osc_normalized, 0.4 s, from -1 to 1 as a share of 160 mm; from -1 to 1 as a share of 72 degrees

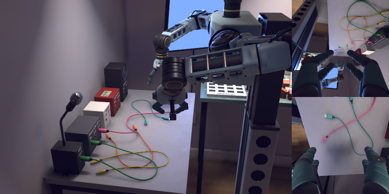R 346 -251 151, 0 0 -100, 100 -7 0, 112, tips 18 -66 131, 19 66 131, -19 66 131, -19 -65 131. L 248 313 294, 11 -66 -74, 99 17 0, 31, tips 19 24 131, 19 -23 131, -19 -23 131, -19 24 131. Base. Camera 162 1184 717, 17 -90 -41, -98 -18 -2

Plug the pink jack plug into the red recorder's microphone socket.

[-0.177, 0.093, -0.336, -0.001, 0.001, -0.309, -0.42, 0.000, 0.095, -0.004, 0.000, -0.085, -0.003, 0.000, -0.094, -0.011, 0.000, 0.093, -0.006, 0.000, 0.000, 0.000, 0.000, 0.000, 0.000, 0.45, 0.000, 0.000, 0.000, 0.000, 0.000, 0.000, 0.000, 0.000, 0.000, 0.000, 0.000, 0.000, 0.000, 0.000, 0.000]
